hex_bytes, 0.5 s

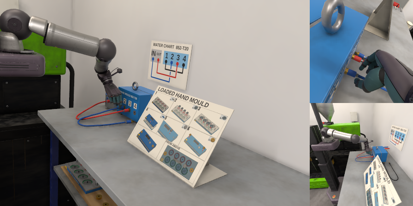R -174 384 1396, 20 96 22, 59 6 -80, 13, tips 15 27 124, 15 67 125, 6 44 74, -10 40 66, -22 39 60. Base. Camera 464, 3 24 97, 99 -11 0

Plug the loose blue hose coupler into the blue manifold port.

678BDA6E773984486ADCC800800800800800800800800800800800800800800800800800800
